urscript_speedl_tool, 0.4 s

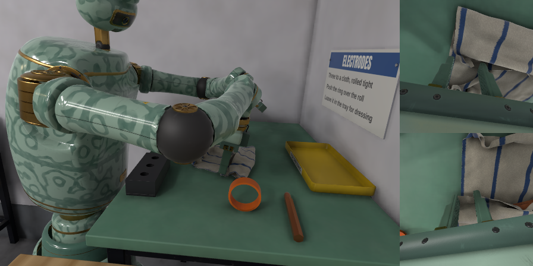R 74 304 665, -17 98 6, 17 -3 98, 26. L 117 298 839, -4 100 1, -17 0 -99, 44. Base. Camera 1184, 1 30 95, 100 -3 0

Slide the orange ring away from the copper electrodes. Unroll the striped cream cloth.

speedl(in_tool([-0.002, 0.000, 0.015, 0.00, 0.00, 0.00]), a=5) # right
rq_move(194) # right
speedl(in_tool([0.001, 0.000, 0.024, 0.00, 0.00, 0.00]), a=5) # left
rq_move(153) # left
set_base([0.000, 0.000, 0.000])
